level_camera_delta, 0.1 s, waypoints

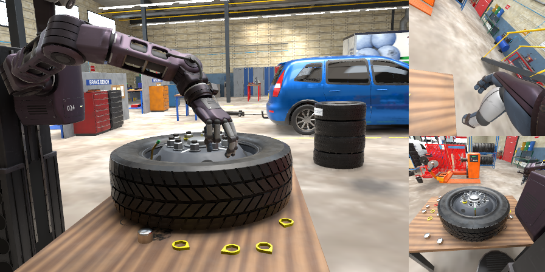R 28 155 719, 0 100 0, 63 0 -78, 54, tips 13 6 104, 20 73 105, 6 73 105, -8 34 55, -18 33 50. Base. Camera 463, -1 17 99, 100 3 0

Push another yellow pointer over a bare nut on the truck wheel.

R498501509501481500501t500500500i500500500m500500500l501500499 B500500500
